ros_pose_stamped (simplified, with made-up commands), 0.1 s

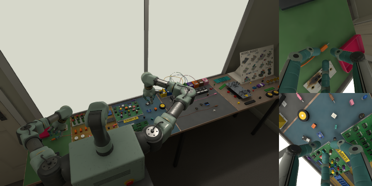R 478 -405 199, 6 -16 -99, -35 92 -17, 26, tips 0 -21 147, 18 10 146, -18 11 146. L 545 342 51, -4 59 -81, -6 81 59, 27, tips 0 21 146, 18 -11 147, -19 -11 147. Base. Camera -346 -22 1099, 70 -25 -67, -35 -94 -2
right_pose: {position: {x: 0.4779, y: -0.4052, z: 0.1991}, orientation: {x: -0.181, y: 0.980, z: -0.082, w: 0.016}}
right_gripper: {position: 0.0261}
right_thumb: {thumb_x: 0.0000, thumb_y: -0.0209, thumb_z: 0.1467}
right_index: {index_x: 0.0184, index_y: 0.0105, index_z: 0.1464}
right_middle: {middle_x: -0.0182, middle_y: 0.0105, middle_z: 0.1464}
left_pose: {position: {x: 0.5453, y: 0.3419, z: 0.0507}, orientation: {x: 0.035, y: -0.951, z: -0.308, w: 0.012}}
left_gripper: {position: 0.0267}
left_thumb: {thumb_x: 0.0000, thumb_y: 0.0211, thumb_z: 0.1464}
left_index: {index_x: 0.0184, index_y: -0.0108, index_z: 0.1466}
left_middle: {middle_x: -0.0188, middle_y: -0.0106, middle_z: 0.1465}
base: {forward: 0.0000, left: 0.0000, turn_left: 0.000}

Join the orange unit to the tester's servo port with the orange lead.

right_gripper: {position: 0.0260}
right_thumb: {thumb_x: 0.0000, thumb_y: -0.0212, thumb_z: 0.1470}
right_index: {index_x: 0.0183, index_y: 0.0104, index_z: 0.1464}
right_middle: {middle_x: -0.0181, middle_y: 0.0105, middle_z: 0.1464}
left_pose: {position: {x: 0.5441, y: 0.3558, z: 0.0360}, orientation: {x: 0.034, y: -0.937, z: -0.346, w: 0.014}}
left_gripper: {position: 0.0269}
left_thumb: {thumb_x: 0.0000, thumb_y: 0.0214, thumb_z: 0.1468}
left_index: {index_x: 0.0189, index_y: -0.0105, index_z: 0.1465}
left_middle: {middle_x: -0.0186, middle_y: -0.0105, middle_z: 0.1464}
